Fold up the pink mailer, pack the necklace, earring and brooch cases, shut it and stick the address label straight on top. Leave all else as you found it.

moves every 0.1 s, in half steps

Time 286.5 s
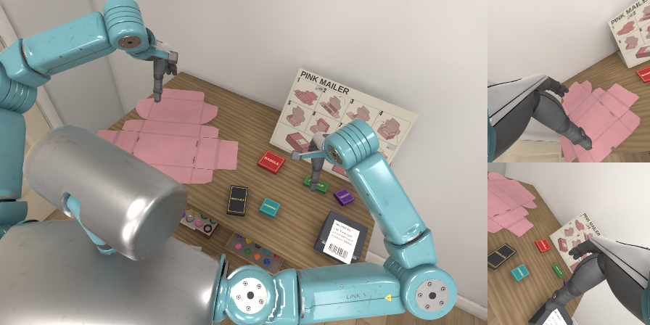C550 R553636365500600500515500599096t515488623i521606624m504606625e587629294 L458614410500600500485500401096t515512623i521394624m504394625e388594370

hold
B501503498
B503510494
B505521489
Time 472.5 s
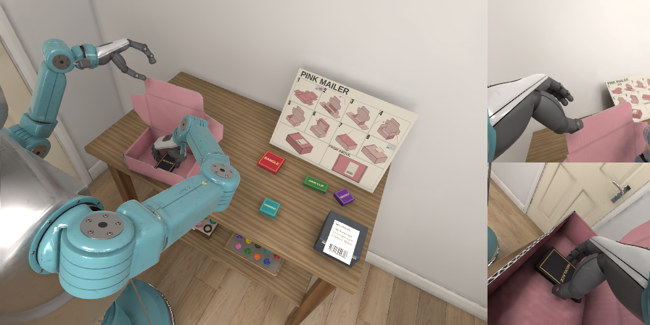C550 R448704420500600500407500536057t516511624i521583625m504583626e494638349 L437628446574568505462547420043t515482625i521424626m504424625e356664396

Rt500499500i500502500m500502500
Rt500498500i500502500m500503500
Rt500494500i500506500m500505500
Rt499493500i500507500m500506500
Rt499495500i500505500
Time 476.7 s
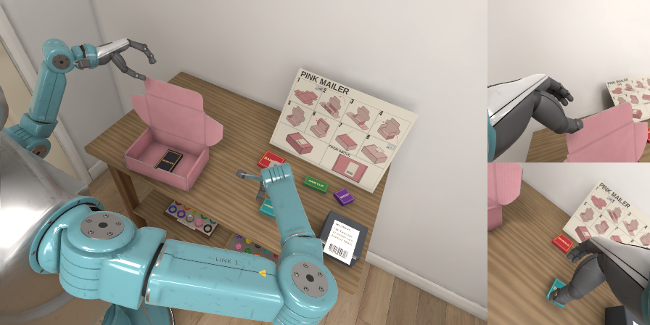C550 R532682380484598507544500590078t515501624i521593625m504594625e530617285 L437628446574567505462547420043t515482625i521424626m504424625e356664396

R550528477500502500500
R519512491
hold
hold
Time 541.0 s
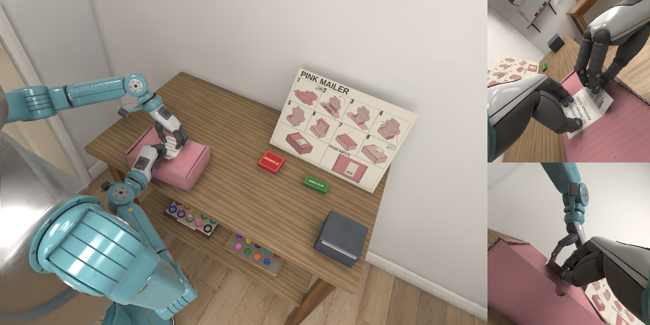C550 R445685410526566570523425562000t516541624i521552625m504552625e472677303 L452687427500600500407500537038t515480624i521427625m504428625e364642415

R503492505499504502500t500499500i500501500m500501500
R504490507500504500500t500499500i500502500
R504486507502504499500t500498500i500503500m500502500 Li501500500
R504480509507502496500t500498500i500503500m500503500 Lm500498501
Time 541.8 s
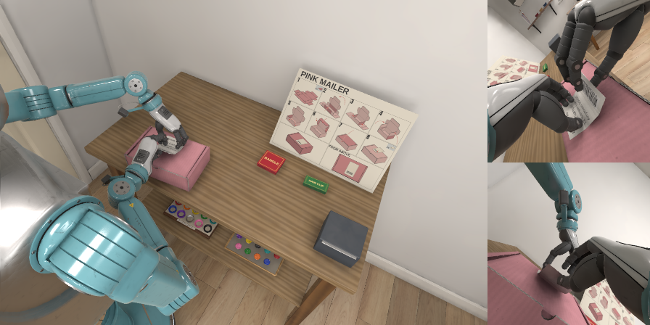C550 R446676413526562574520421558017t515529624i521561625m504561625e473677305 L452686427501600500407501537038t515479625i522428625m504426626e364642415

R501460488498486501500 Lm500500499
R534480477493494502500t499501499e545488480 Lt499501499m500501499
R566500467493504502500e554486466
R581516465493510502500t499503500 L503508505
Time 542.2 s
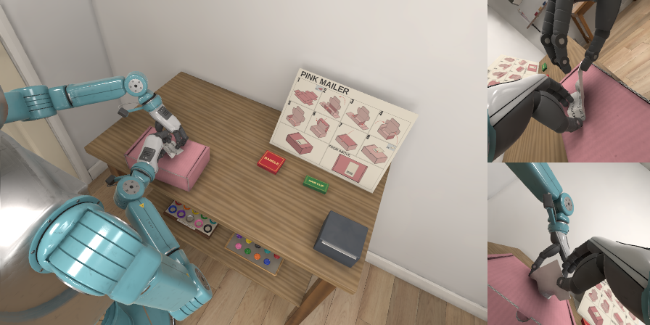C550 R453672408522564573519424562021t515527624i521563626m504563625e482675301 L452687427500600500407500537038t515480624i521427625m504427625e364641415

R576528468493512502500 L503506511
R559544476493512502500t499503500 L504506516
R542556485493510502500 L502506515
R523552494493506502500t500502500 Lt499500500
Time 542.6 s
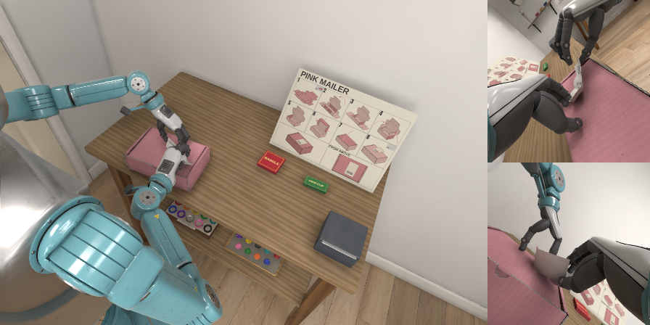C550 R466680403526568568525427564018t514530624i521563626m504563625e487673293 L453687429501600499407501537037t515480624i521428625m504427625e366641415

R509540498 L498506501i501499500
R502522501500502500500e500500500 L491506487
Rt501499501 L484506470e472506502
L479508458
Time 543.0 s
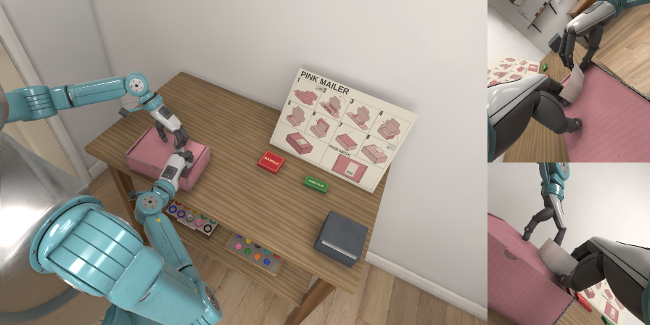C550 R467686402527569567526428564014t515534623i521563626m504563625e487673292 L452687426500600500407501537038t514479624i521427625m504427625e363641415

Rt501496502 L479508456
Rt501495501 L479508456t500500501
Rt501494501 L479508456t501500501m500499501
Rt501493501 L480508455i499500500
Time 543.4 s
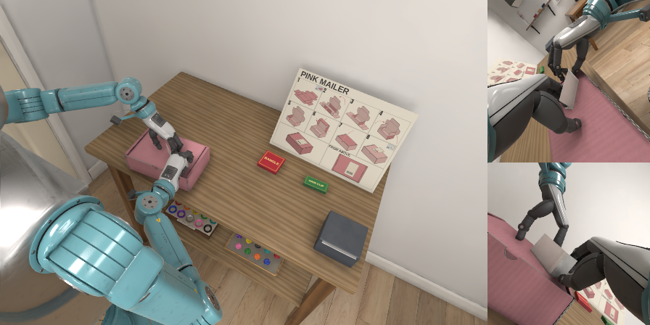C550 R467685402527569567526428564014t515534624i521563626m504563625e487673292 L448687418501600500407500537038t512479624i522427625m504427625e357644414

R502498501t501490501i500502500m500502500 L478502460t503503501i499497501m500496501
R509480498t501483501i500508500m500508500 L472470483t504510500i499490500m500489500
R517458492500498500500t500488501i500502500m500502500 L463438512500496500500t503516500i500483500m500482500
R534448483500492500500t500486500i500506500m500506500 L450432542500488500500t500518499i500482499m500482499
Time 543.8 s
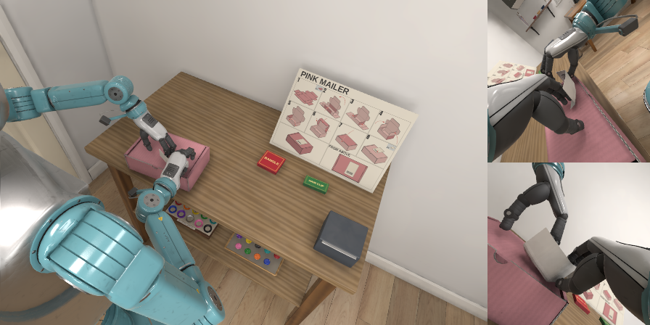C550 R469681402527569567526428564031t516521625i521568626m504568625e489672291 L442681414500600500407500536055t516487625i521418626m504418625e351643416

R552454473498486499500t500486499i500509500m500509500 L436452562499482502500t499518500i500483500m500483500
R564458467498482499500t500480498i500515500m500515500 L430464575498478499500t499517499i500485499m500484500
R567458463498482499500t500477497i500517500m500518500e592420450 L429466577500478500500t500514498i500488499m500487500
R569458464499480502500t500476497i500518500m501518500e589406447 L428466575500478500500
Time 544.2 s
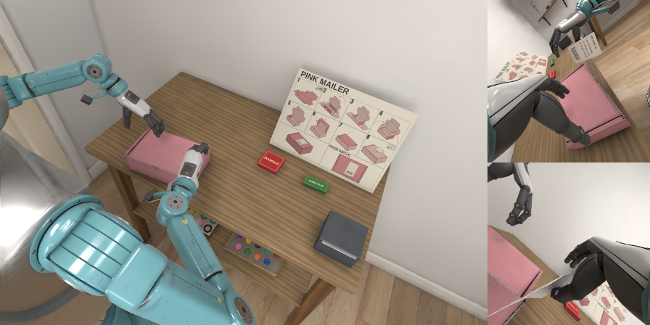C550 R481672395519570569518429568064t516502623i521581626m504581626e506660282 L428672429500600500402500522096t515509624i521397625m504397625e338637418

R564462467499482502500t502478496i500518500m501518500e573404449 L434468570500480500500
R540478478498488499500t502479495i500515500m500518500e541438466 L458482544499486502500
R515490492t501485495i500511499m500514500 L485494516
R502500499500500500500t500492496i500508498
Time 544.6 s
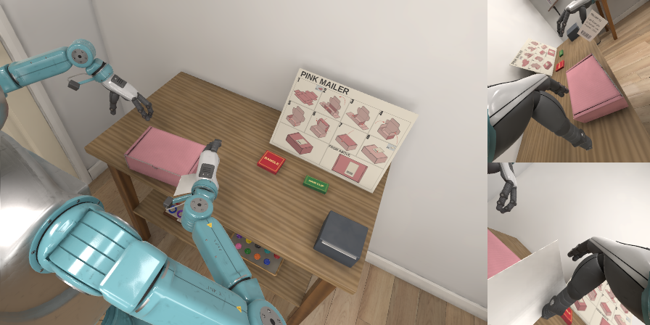C550 R489666390512571570512429570096t518478619i521601626m504603626e516646275 L419667438500600500401500512096t515512623i521396625m504394625e331634418

Rt498496497
Rt499502500
Rt501506503
Rt501508504
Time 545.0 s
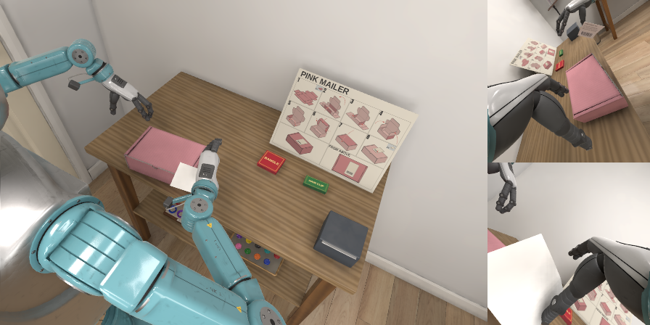C550 R489666390512571570512429570096t517476617i521604625m504606626e516646275 L419667438500600500401500512096t515512623i521396625m504394625e331634418

Rt501509504
Rt501507503
Rt501507503
Rt498506502
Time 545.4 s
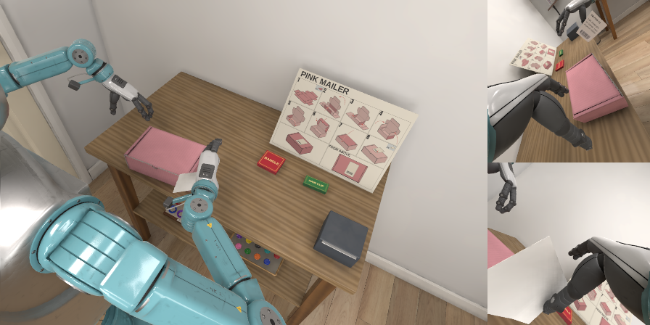C550 R489666390512571570512429570096t518485622i521604625m504606626e516646275 L419667438500600500401500512096t515512623i521396625m504394625e331634418

Rt497506501
Rt497505501
hold
Rt499502500
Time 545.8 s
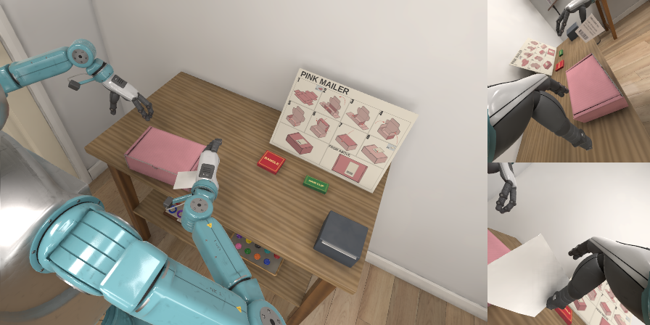C550 R489666390512571570512429570096t515492624i521604625m504606626e516646275 L419667438500600500401500512096t515512623i521396625m504394625e331634418

hold
hold
Rt501500500
Rt501501500
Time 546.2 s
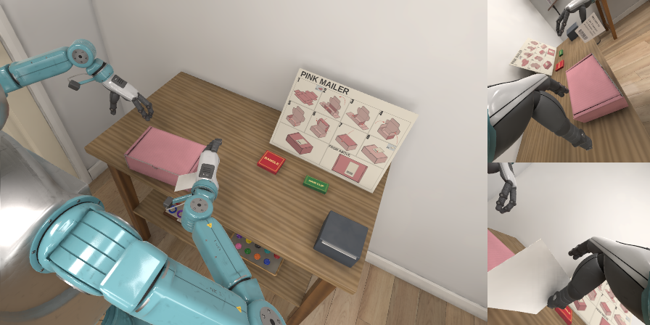C550 R489666390512571570512429570096t515493623i521604625m504606626e516646275 L419667438500600500401500512096t515512623i521396625m504394625e331634418

hold
Rt501501500
Rt501500500
Rt501499500
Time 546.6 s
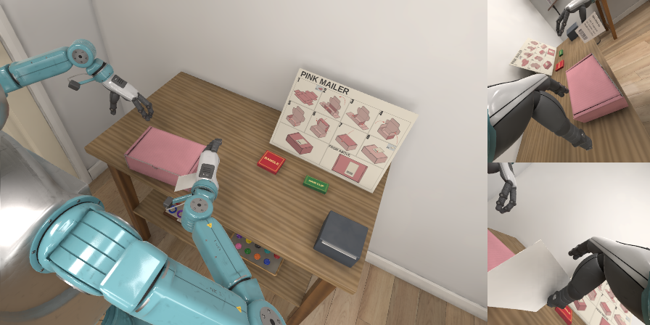C550 R489666390512571570512429570096t516494623i521604625m504606626e516646275 L419667438500600500401500512096t515512623i521396625m504394625e331634418

hold
hold
hold
hold
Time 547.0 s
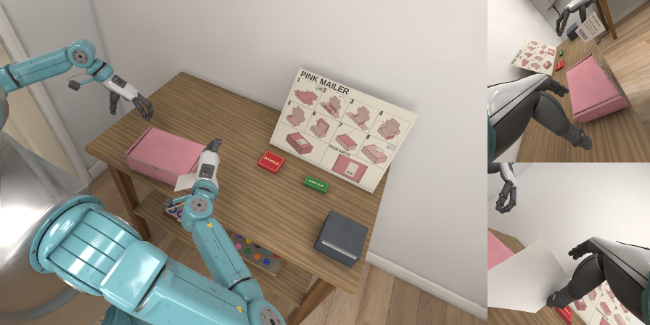C550 R489666390512571570512429570096t516493623i521604625m504606626e516646275 L419667438500600500401500512096t515512623i521396625m504394625e331634418

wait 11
Rt499500500
hold
hold
hold
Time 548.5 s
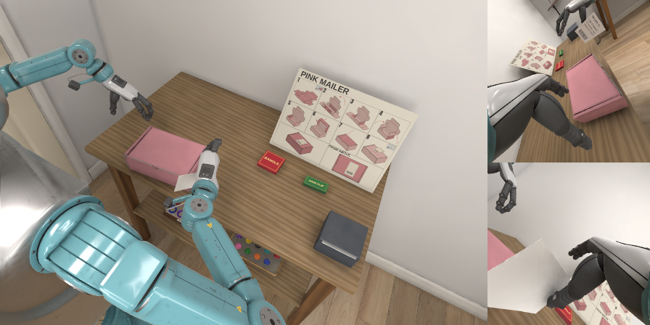C550 R489666390512571570512429570096t515493623i521604625m504606626e516646275 L419667438500600500401500512096t515512623i521396625m504394625e331634418

hold
Rt501500500
hold
hold
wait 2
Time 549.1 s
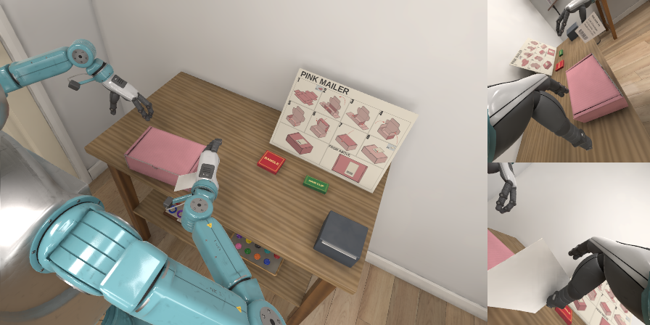C550 R489666390512571570512429570096t516493623i521604625m504606626e516646275 L419667438500600500401500512096t515512623i521396625m504394625e331634418

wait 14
Rt501500500
hold
hold
hold
hold
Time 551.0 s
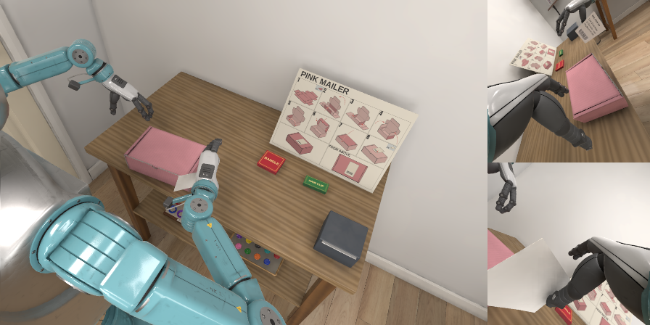C550 R489666390512571570512429570096t517493623i521604625m504606626e516646275 L419667438500600500401500512096t515512623i521396625m504394625e331634418

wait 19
Rt499500500
hold
hold
hold
hold
hold
hold
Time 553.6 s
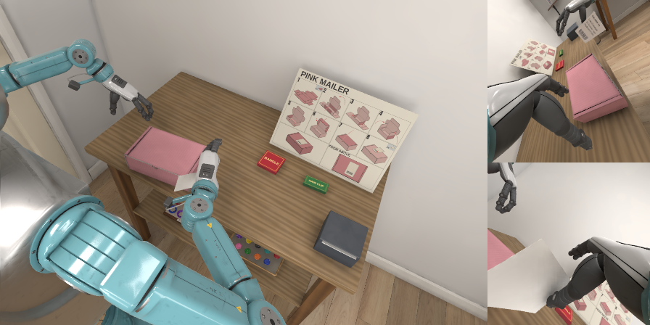C550 R489666390512571570512429570096t516493623i521604625m504606626e516646275 L419667438500600500401500512096t515512623i521396625m504394625e331634418

hold
hold
hold
hold
hold
hold
Rt501500500
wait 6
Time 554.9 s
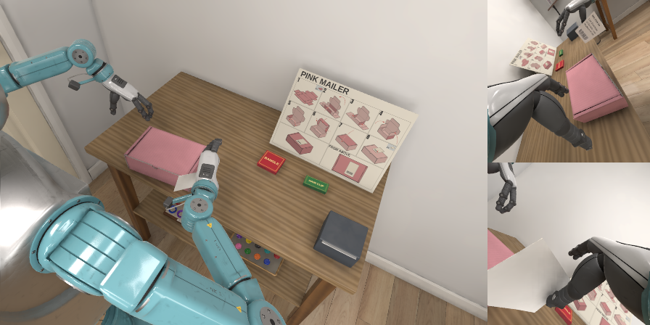C550 R489666390512571570512429570096t517493623i521604625m504606626e516646275 L419667438500600500401500512096t515512623i521396625m504394625e331634418

hold
hold
hold
hold
hold
Rt499500500
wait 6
